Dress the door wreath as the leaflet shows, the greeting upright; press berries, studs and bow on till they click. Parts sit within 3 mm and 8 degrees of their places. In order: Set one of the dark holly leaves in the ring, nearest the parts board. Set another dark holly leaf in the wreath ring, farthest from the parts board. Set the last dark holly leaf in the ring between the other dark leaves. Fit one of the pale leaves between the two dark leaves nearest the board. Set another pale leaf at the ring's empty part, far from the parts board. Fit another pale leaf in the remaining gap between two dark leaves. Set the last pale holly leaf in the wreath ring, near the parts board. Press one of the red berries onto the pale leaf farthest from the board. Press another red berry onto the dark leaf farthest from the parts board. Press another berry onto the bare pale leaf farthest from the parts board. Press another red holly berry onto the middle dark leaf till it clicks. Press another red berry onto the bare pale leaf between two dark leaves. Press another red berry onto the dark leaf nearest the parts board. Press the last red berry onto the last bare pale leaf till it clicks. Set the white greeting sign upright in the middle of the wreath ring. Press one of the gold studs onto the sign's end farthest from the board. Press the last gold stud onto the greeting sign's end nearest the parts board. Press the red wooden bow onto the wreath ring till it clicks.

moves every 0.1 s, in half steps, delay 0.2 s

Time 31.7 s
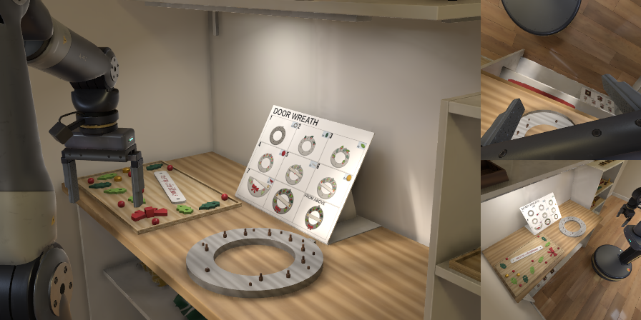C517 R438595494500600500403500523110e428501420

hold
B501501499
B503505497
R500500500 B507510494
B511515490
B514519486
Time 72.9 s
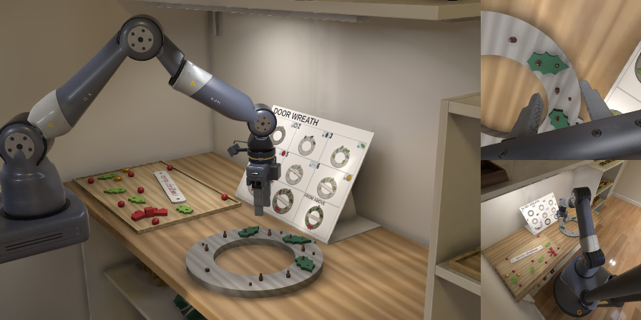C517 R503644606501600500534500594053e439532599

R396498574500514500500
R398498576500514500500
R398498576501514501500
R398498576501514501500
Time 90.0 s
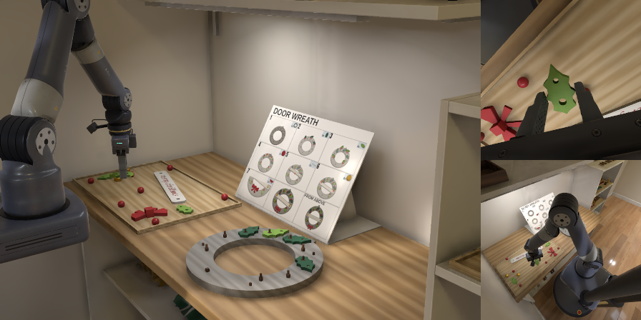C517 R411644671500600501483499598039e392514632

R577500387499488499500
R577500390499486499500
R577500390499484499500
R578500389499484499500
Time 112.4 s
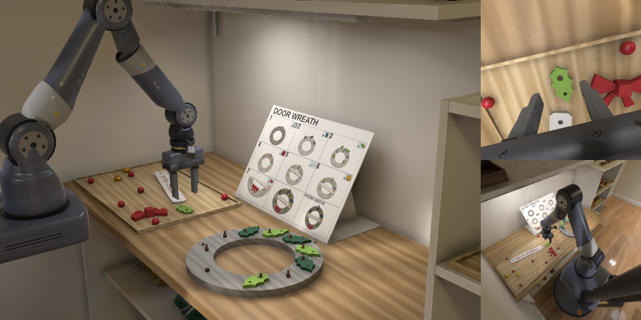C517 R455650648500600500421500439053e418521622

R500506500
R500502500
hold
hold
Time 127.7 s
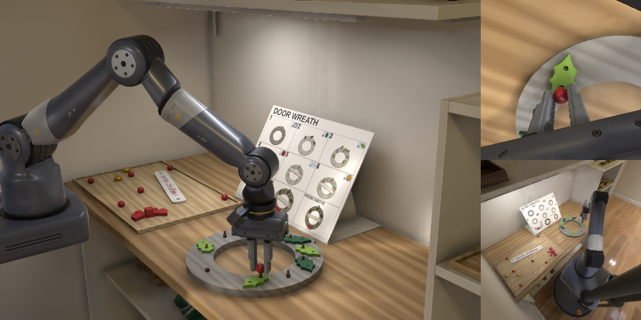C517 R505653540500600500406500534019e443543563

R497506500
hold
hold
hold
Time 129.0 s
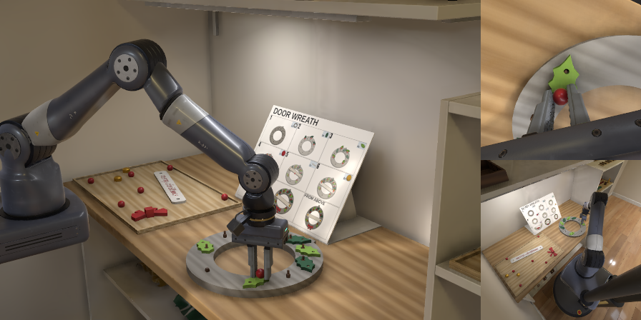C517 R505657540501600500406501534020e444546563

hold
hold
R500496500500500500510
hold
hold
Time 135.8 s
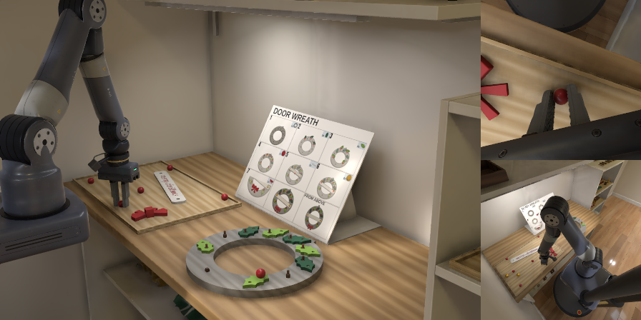C517 R407662659500600500406500534020e398522642

R530428473
R560438449
R587454428
R598476417
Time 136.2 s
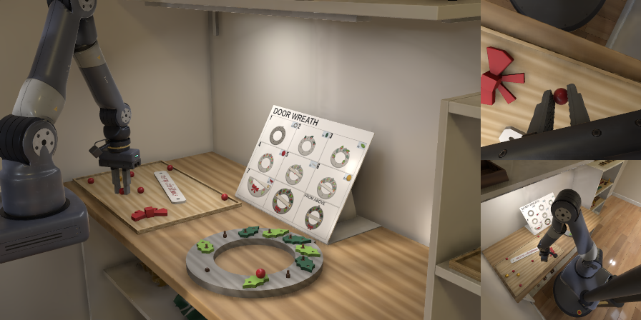C517 R410650657500600500406500534020e394513630

R604490414
R605498413
R604502412
R605502413
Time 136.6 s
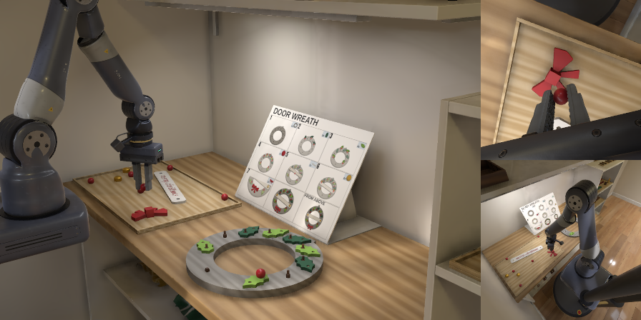C517 R433643638499600500406499534020e404510613

R605502413
R605502413
R604502414
R605502413
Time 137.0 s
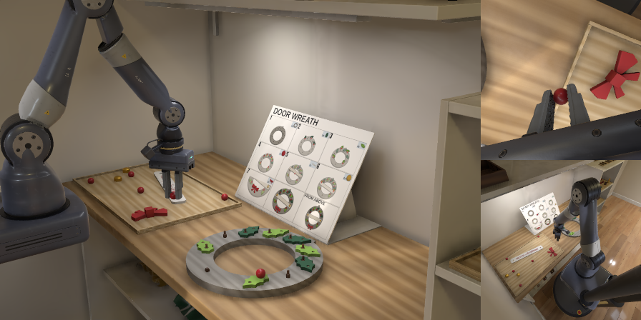C517 R455643620499600500406499534020e416514604

R605504413
R605504413
R604502414
R602502416
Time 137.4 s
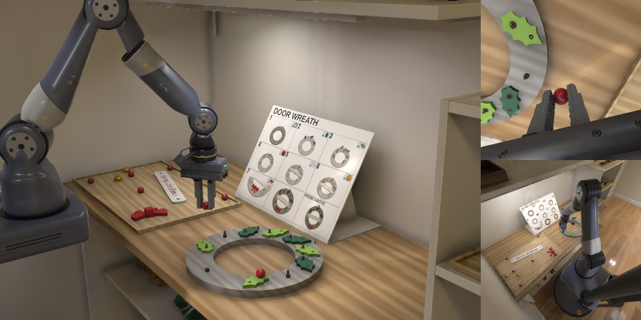C517 R478643601499600500406499534020e428521594

R602502416
R602502416
R602504416
R592506423
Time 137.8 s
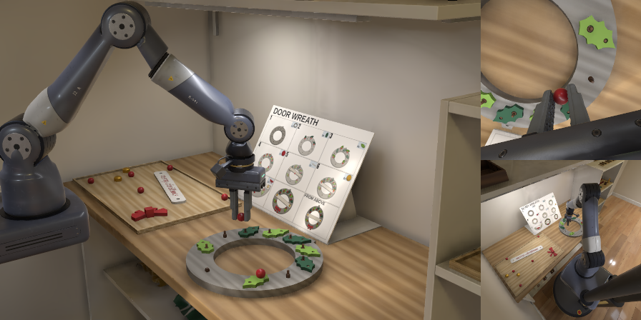C517 R501643583500600500406500534020e439532585

R582506430
R568508444
R557512452500500500490
R543516466
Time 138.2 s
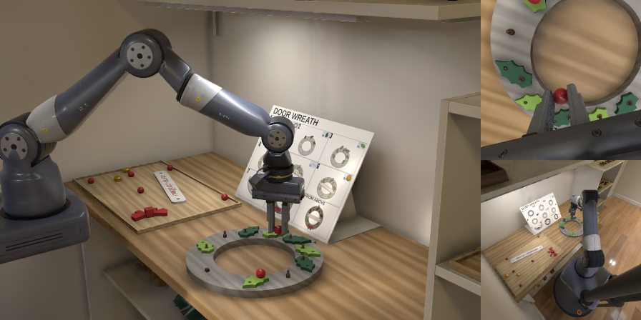C517 R521644566500600500406500534020e449547577

R528518475
R516516487
R506514494
R501510499
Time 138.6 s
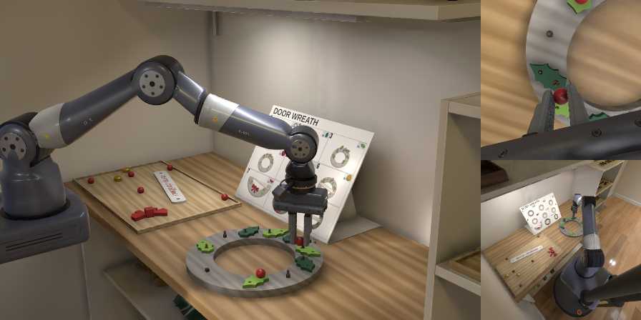C517 R529648559499600500406499534019e453557574

R500506500
hold
hold
R497498500
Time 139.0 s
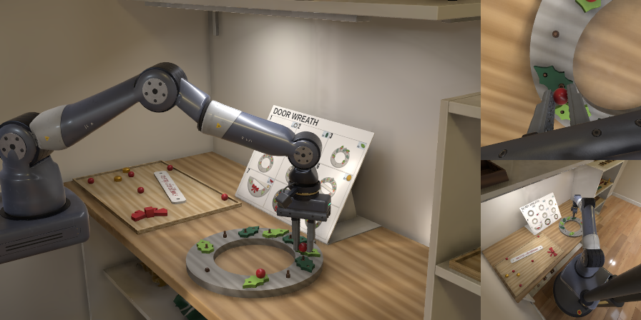C517 R530650559499600500406499534019e454560574

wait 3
R496498501
R496496501
R496496501
hold
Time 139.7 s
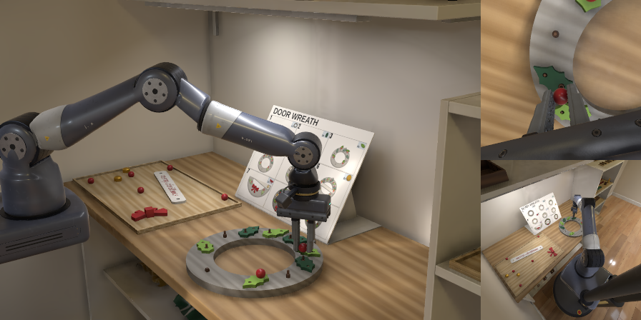C517 R530650559499600500406499534019e454559574

hold
hold
R500500500
R501504501
R501508501
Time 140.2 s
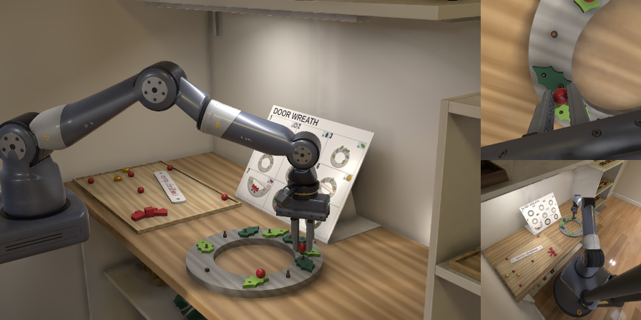C517 R530650559499600500406499534019e454559574

R500510500
R497510500
R497510500
R497508500
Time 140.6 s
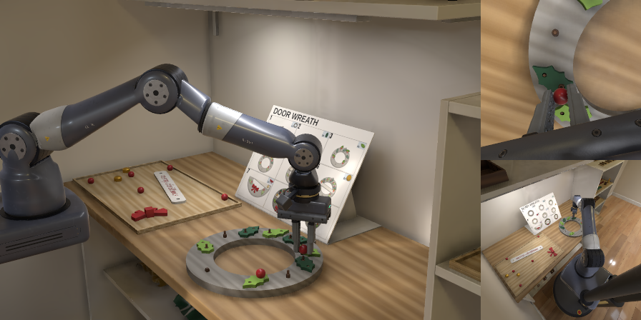C517 R530652559499600500406499534019e455561574

R499508499
R499506499
R499502501
R499498501
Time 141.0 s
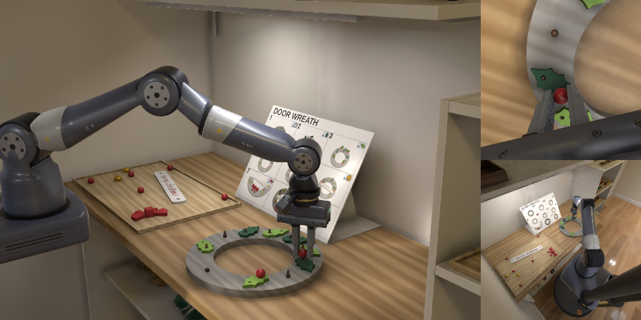C517 R530654559499600500406499534019e455562574

hold
hold
R497504500
R497510500
R499514501
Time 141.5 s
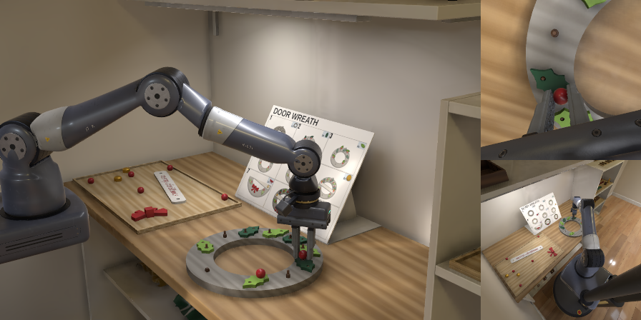C517 R530655559499600500406499534019e455562574

R499514501
R499514501
hold
R499506501
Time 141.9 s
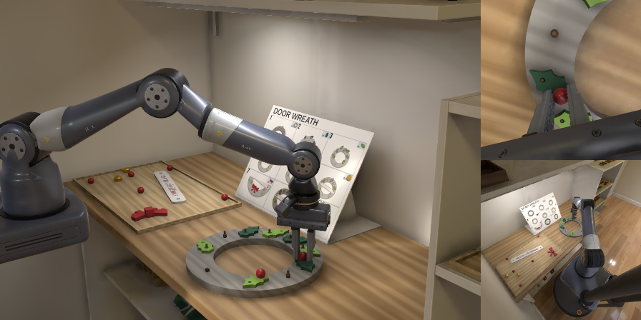C517 R530656559500600500406500534019e455563574

R499500501
hold
R499498501
hold
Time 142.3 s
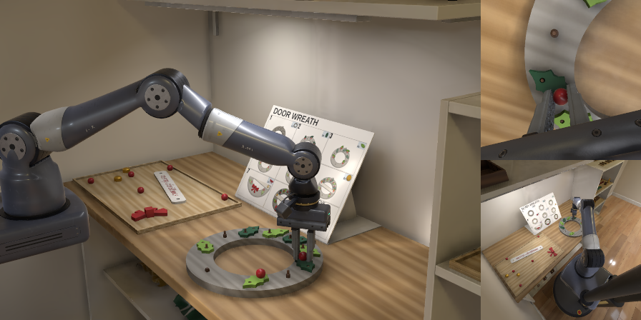C517 R530656559499600500406500534019e455563574

hold
R499498501500500500511
hold
hold
hold
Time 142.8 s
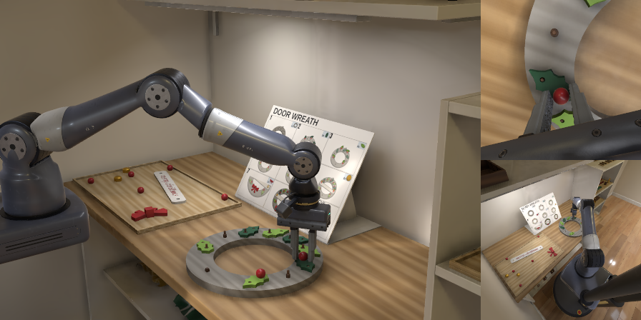C517 R530656559499600500406499534030e455563574

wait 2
R499478499
R497458503
R489446525501504499500
R473448555500508500503
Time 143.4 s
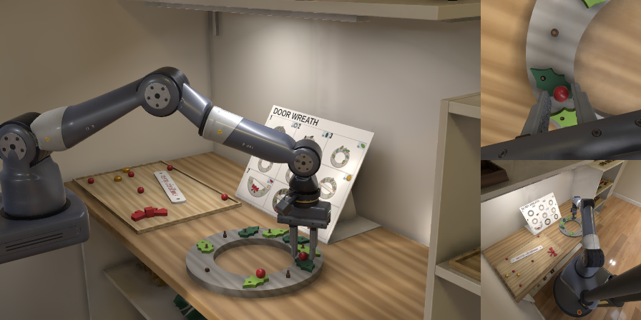C517 R530652559500600500406500534030e455560574

R460460587499512499500
R450478611500516500500
R444490623500518500500
R441496626500520500500
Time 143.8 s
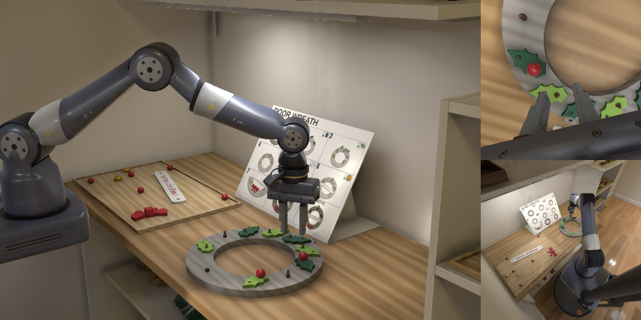C517 R524644573500600500409500540033e451549580

R443498624500522500500
R446498624501524501500
R446498624501524501500
R443498624500524500500
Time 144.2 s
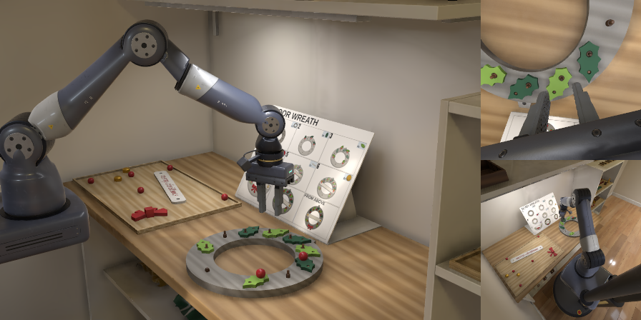C517 R512644601500600499416501554033e444538594

R443498621501524499500
R444498623503522500500
R446500621501522501500
R444500623500520500500
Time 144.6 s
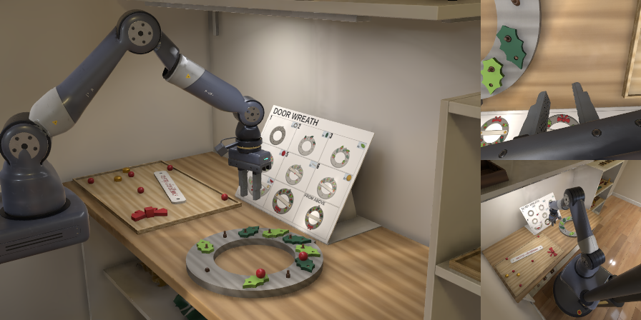C517 R500644628501600500427501569033e438533608

R446502613500518500500
R454506599501514501500
R463512582501512501500
R468518568501508499500
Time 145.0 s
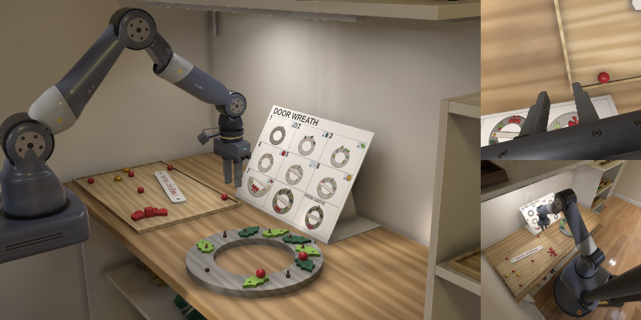C517 R488644653500600499438501578033e432532622

R477522548501504499500
R484522532
R491520514
R496516504
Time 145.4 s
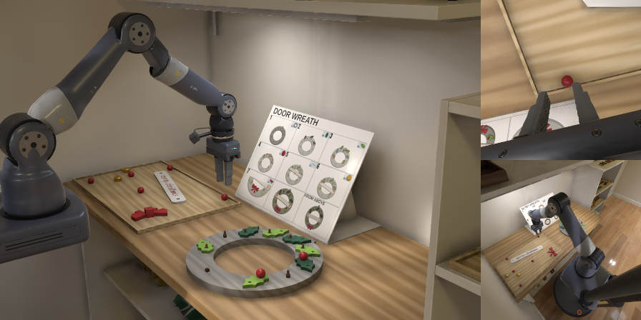C517 R482649668500600500442501582033e430536632

R499512499
R499506499
R499502499
hold
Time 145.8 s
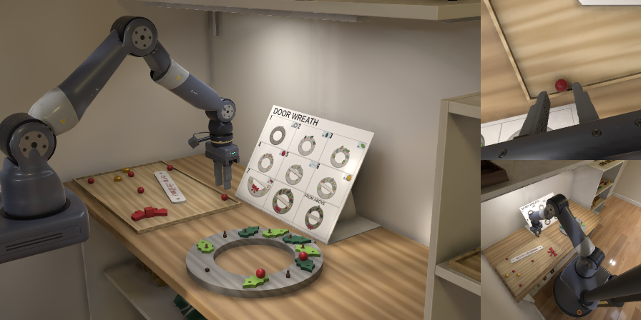C517 R482652669500600500442500582033e431538633

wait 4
R501498496
hold
hold
hold
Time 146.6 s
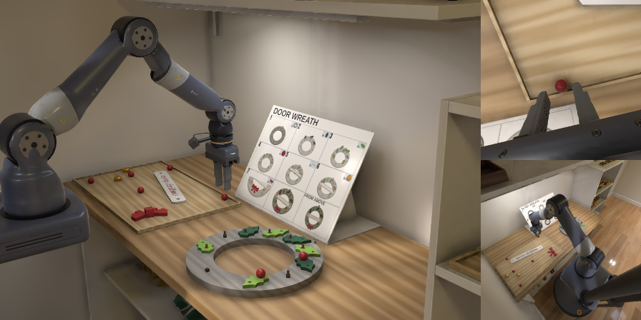C517 R482652669500600500442500581033e431538633

R497516497
R497532497
R499536499
R499532499
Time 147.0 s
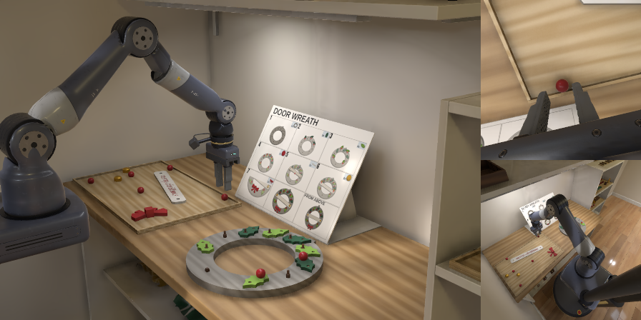C517 R482654668500600500442500581033e431539633

R499524499
R499512499
R499504499
hold
